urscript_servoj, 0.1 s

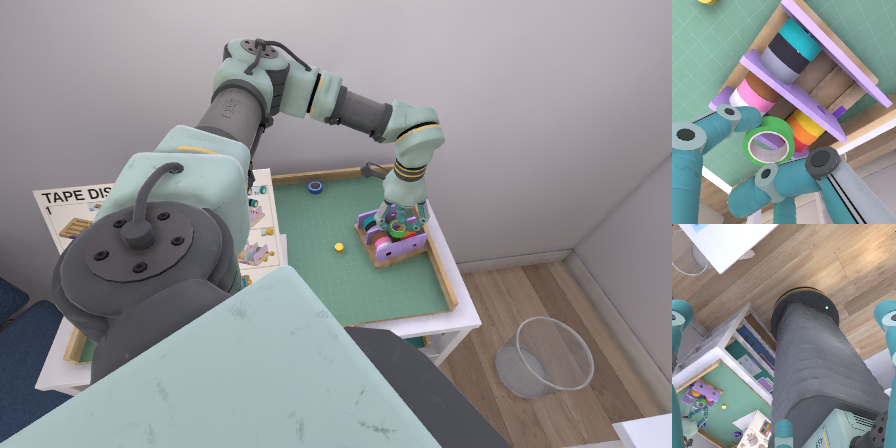R joints 160 56 -124 108 -98 135 2, 334 -332 543, 0 0 -100, -99 11 0, 142, tips 0 -82 147, 71 41 147, -71 41 147. L joints 83 56 -104 101 -122 84 74, 471 332 114, 0 -1 -100, 62 79 -1, 44, tips 0 -29 102, 27 -13 147, -27 -15 147. Torso joints 455. Base. Head 51 51. Camera 72 59 684, 39 49 -78, 78 -63 0
servoj([2.7917, 0.9809, -2.1599, 1.8816, -1.7175, 2.3493, 0.0396]) # right
rq_move(0) # right
set_thumb([0.000, -0.082, 0.147]) # right
set_index([0.071, 0.041, 0.147]) # right
set_middle([-0.071, 0.041, 0.147]) # right
servoj([1.4489, 0.9780, -1.8158, 1.7565, -2.1244, 1.4684, 1.2883]) # left
rq_move(176) # left
set_thumb([0.000, -0.029, 0.102]) # left
set_index([0.027, -0.013, 0.147]) # left
set_middle([-0.027, -0.015, 0.147]) # left
set_torso([0.455])
set_base([0.000, 0.000, 0.0000])
set_head([0.8955, 0.8968])

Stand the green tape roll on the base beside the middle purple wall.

servoj([2.7935, 0.9805, -2.1605, 1.8810, -1.7177, 2.3512, 0.0380]) # right
servoj([1.4353, 0.9504, -1.7849, 1.5419, -2.0687, 1.4697, 1.3283]) # left
rq_move(181) # left
set_index([0.025, -0.013, 0.146]) # left
set_middle([-0.025, -0.014, 0.147]) # left
set_base([0.000, 0.000, 0.0001])
